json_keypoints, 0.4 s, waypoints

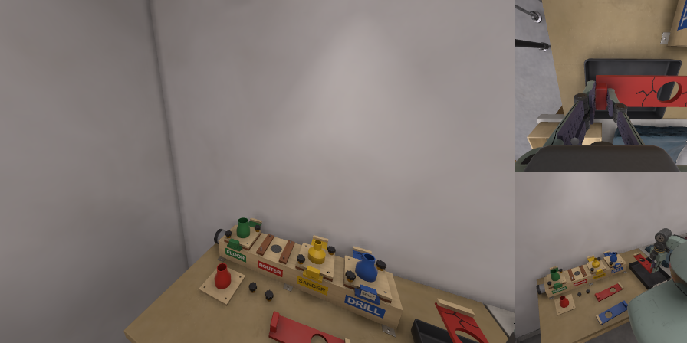R 520 -240 162, 0 1 -100, 100 1 0, 17. Base. Camera 239 42 570, 85 43 -29, 45 -89 0
{"arm": {"points": [520.6, -240.9, 282.4, 501.8, -240.3, 162.5, 539.0, -240.0, 162.4]}, "base": [0.0, 0.0, 0.000]}

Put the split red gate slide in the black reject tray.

{"arm": {"points": [516.3, -250.4, 213.7, 500.7, -250.3, 93.7, 532.1, -250.1, 93.8]}, "base": [-0.1, -0.1, 0.000]}
